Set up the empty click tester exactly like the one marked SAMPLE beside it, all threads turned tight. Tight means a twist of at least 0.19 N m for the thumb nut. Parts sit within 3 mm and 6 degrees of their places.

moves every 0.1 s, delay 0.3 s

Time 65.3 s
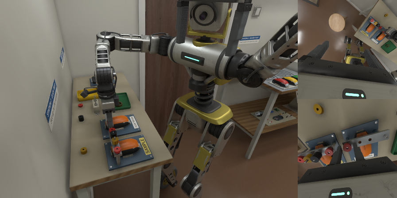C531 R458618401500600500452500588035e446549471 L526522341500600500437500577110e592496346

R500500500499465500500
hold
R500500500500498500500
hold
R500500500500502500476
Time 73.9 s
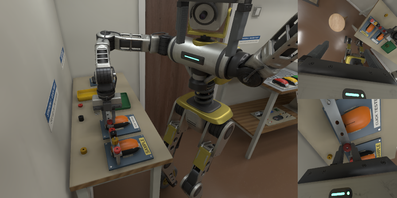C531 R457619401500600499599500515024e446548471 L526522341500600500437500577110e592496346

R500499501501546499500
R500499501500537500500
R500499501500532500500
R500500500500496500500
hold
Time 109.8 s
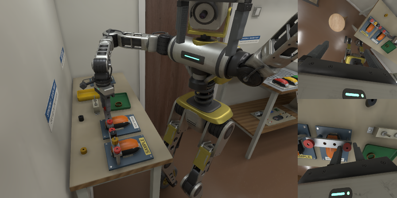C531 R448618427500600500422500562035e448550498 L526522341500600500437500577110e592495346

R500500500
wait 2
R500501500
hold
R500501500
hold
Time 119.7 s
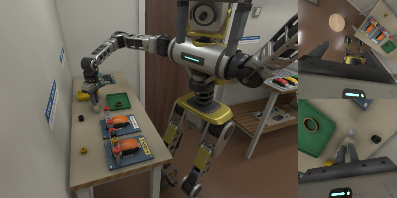C531 R427624451500600500458500409015e455555517 L526522341500600500437500577110e592496346

R513467480500502500500
R519471470501502500500
R523479463501502500500e487489472
R526486459500503500500e487489469
R528492458
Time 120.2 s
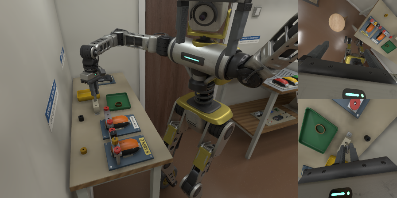C531 R433607443500600500456500410015e453552513 L526522341500600500437500577110e592496346

R528496457499502499500
R527501457499502499500
R525506460500502500500
R521513468500502500500
R515518478
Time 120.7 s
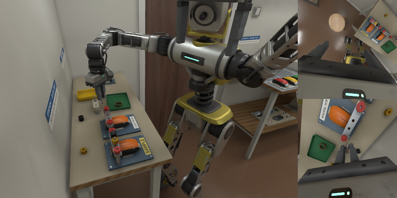C531 R447603421500600500452500412015e447548493 L526522341500600500437500577110e592496346

R507517489499501500500
R502513497
R500507500
hold
R500500500
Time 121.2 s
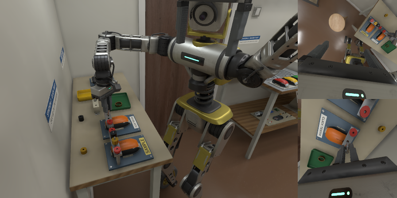C531 R454610410500600500450500414015e445551482 L526522341500600500437500577110e592496346

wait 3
R499500500
R499501500
R499503500
R499505500e500499500
R500505500e500499500
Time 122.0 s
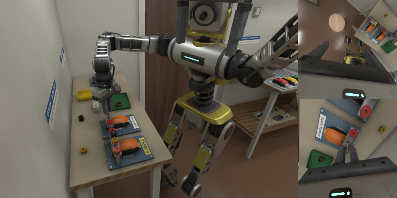C531 R454612410500600500450500414015e445552482 L526522341500600500437500577110e592496346

R500504499e500500499
R500505500
R500506500
R500505500
R500505500
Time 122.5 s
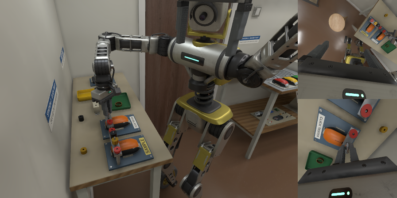C531 R454614410500600500450500414015e445552481 L526522341500600500437500577110e592496346

R500505500
R500505500
R500505500
R500505500
R500505500
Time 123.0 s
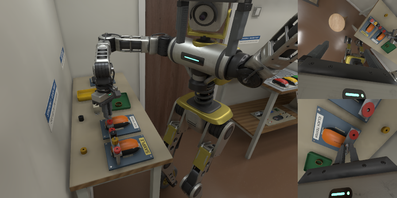C531 R454617410500600500450500414015e445553481 L526522341500600500437500577110e592496346

R500504500
hold
hold
R500500500500500500513
hold
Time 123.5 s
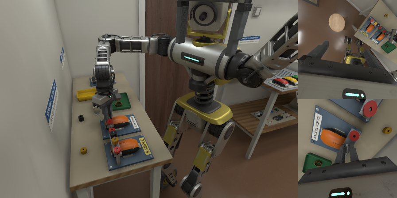C531 R454619410500600500450500414015e445554481 L526522341500600500437500577110e592496346

hold
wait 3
R500493500500500500504
R500485500
R500478500
R500476501
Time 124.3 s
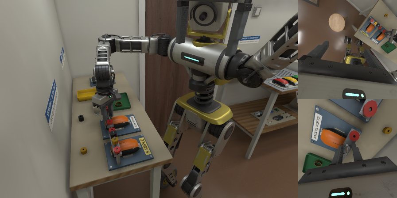C531 R454619410500600500450500414028e445554481 L526522341500600500437500577110e592496346

R496476507500501500500
R491478515500502500500
R483487529500503500500
R477497540500504500500
R474505546500505500500
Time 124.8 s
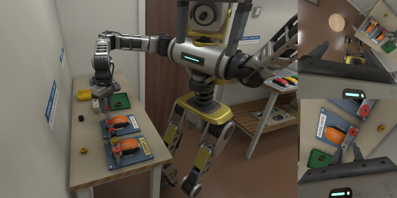C531 R453607412499600500449500414032e446549485 L526522341500600500437500577110e592496346

R473510546500504500500
R473513546501504500500e514504540
R473513546501504500500
R473513546500504500500
R474513545500504500500
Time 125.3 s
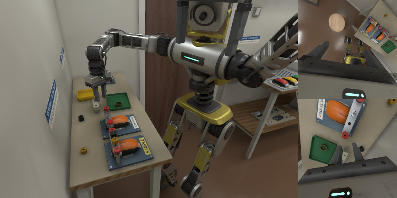C531 R440608434500600499443499418032e451551508 L526522341500600500437500577110e592496346

R477511540501504500500
R481509534501504500500
R486506524
R491504514500501500500
R496502506
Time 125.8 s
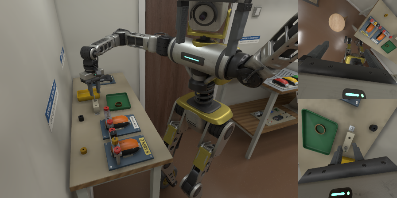C531 R427614456500600500437500422032e458554521 L526522341500600500437500577110e592496346

hold
hold
hold
hold
R501506499
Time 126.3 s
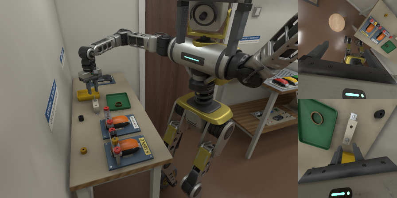C531 R423616464500600500435500424032e461554525 L526522341500600500437500577110e592496346

R501512499
R501518499
R501521498
R501520499
R500516500500501501500
R500510500
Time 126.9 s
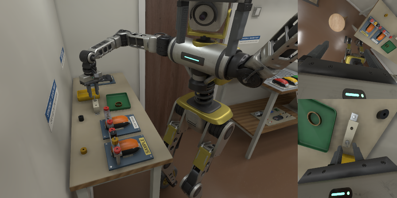C531 R423623463500600500435500424032e460555524 L526522341500600500437500577110e592496346

R501506499
hold
hold
hold
hold
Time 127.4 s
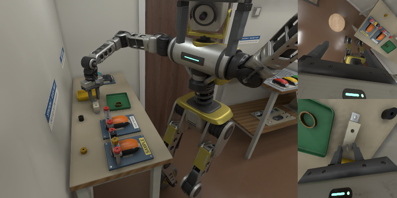C531 R424628463500600500435500424032e459556523 L526522341500600500437500577110e592496346

hold
R499500500500500500479
hold
R500500500
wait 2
R500500500500500500494
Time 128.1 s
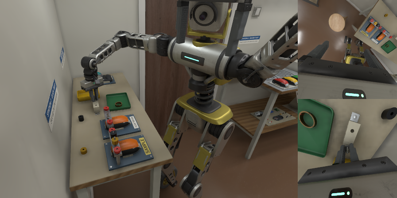C531 R423628463499600500435500424015e459556523 L526522341500600500437500577110e592496346

R500500500500500500504
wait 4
R500494500
R501487500
R501481500
R501477499
R504473493
R509472486
R516474473e491491487 Le499500500
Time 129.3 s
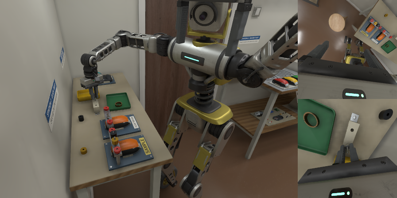C531 R424622463499600500435500424015e460555524 L526522341500600500437500577110e592496346

R522478463
R525483458
R527487457
R527490456
R527492456
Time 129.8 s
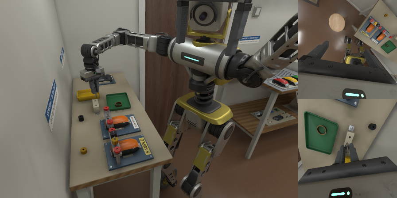C531 R432609450499600500435500424015e455552516 L526522341500600500437500577110e592496346

R527495457
R526500459500499499500e489495460
R520508466e493496466
R514515476e496501475
R507515488e498505487
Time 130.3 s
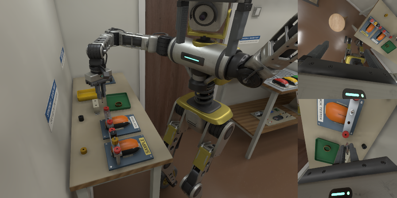C531 R446604426499600501435500424015e447549495 L526522341500600500437500577110e592496346

R502512496e499504497
Re499505501
R500502500 Le501498499
Re500500501
hold
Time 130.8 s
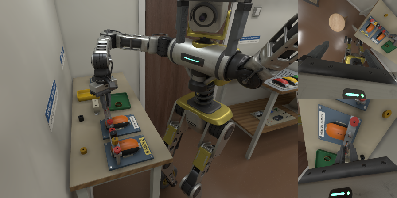C531 R452611417500600501435501424015e446551488 L526522341500600500437500577110e592496346

hold
hold
hold
hold
R500501500
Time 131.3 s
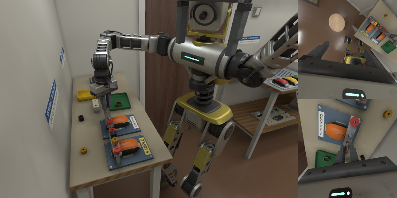C531 R452611417500600501435500424015e446551489 L526522341500600500437500577110e592496346

R499502500
R499503500
R499504500
R500505500
R500505500
R500505500
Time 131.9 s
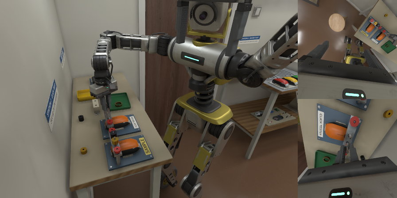C531 R451612417500600501435501424015e446551488 L526522341500600500437500577110e592496346

R500505500
R500505500
R500505500
R500505500
R500505500
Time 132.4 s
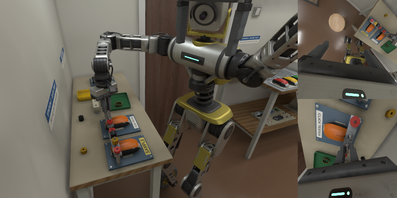C531 R451615417500600501435500424015e446552488 L526522341500600500437500577110e592496346

R500505500
R500505500
R500505500
R500505500
hold
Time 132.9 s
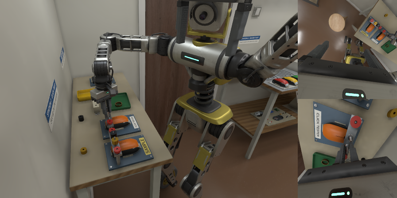C531 R451618417500600501435501424015e446553488 L526522341500600500437500577110e592496346

hold
hold
R500500500500500500513
hold
hold
hold
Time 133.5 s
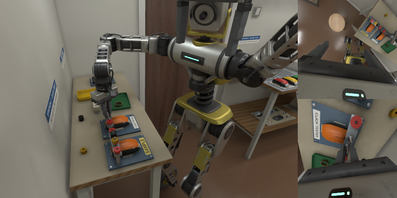C531 R451619417500600501435500424015e446554488 L526522341500600500437500577110e592496346

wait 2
R500493500500500500513
R500485500
R500478500
R500475500
R499473496500502500500
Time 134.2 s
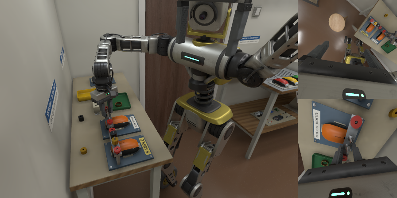C531 R451617417500600501435501424041e446553488 L526522341500600500437500577110e592496346

R496473491500503500500
R492483480500504500500
R488497470500505500500e499494470
R485512463500506500500
R483521460500507500500
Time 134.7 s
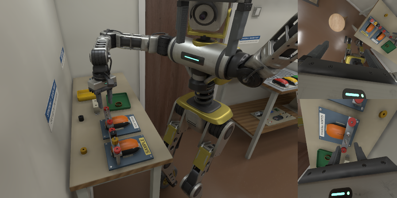C531 R450604414500600500433500426041e446548485 L526522341500600500437500577110e592496346

R483527460500507500500
R483529460499506501500
R484531461499506501500
R485531462499507500500
R487529469499506500500
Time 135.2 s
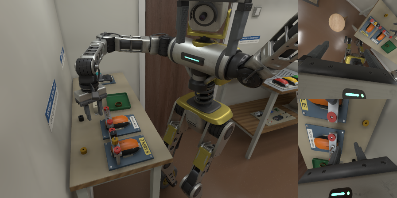C531 R442612394500600501425501434041e447552463 L526522341500600500437500577110e592496346

R490526476499504501500
R494520486500503501500
R497514494
R498507498
hold
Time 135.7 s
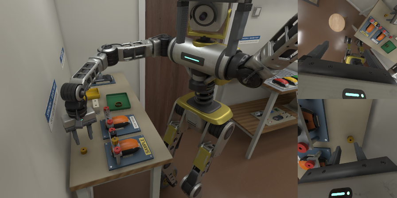C531 R435627377500600500419500442041e454561445 L526522341500600500437500577110e592496346

hold
hold
hold
R499505500499501500500
R498511500
R498514500
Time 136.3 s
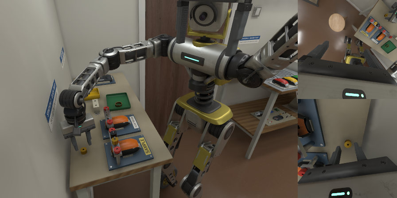C531 R434630376500600500418500443041e454562444 L526522341500600500437500577110e592497346

R499514499
R500511499
R500506500
R500502500
hold
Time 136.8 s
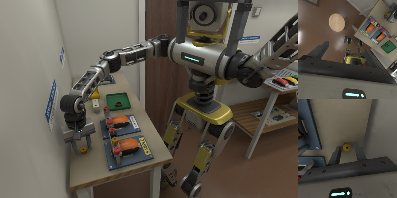C531 R434636376500600499417500444041e455565443 L526522341500600500437500577110e592497346

hold
hold
hold
R500500500500500500479
hold
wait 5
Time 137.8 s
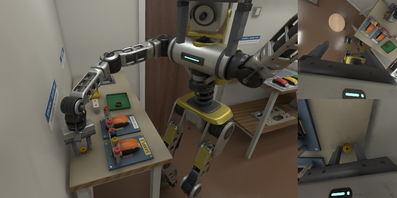C531 R434637376500600499418500443024e455566443 L526522341500600500437500577110e592497346

R500500500500500500493
hold
R500500500500500500504
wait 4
R500496500
R501491501
R502483503500498500500
R504475507500497500500
R509468516500495500500
R515463525500493500500
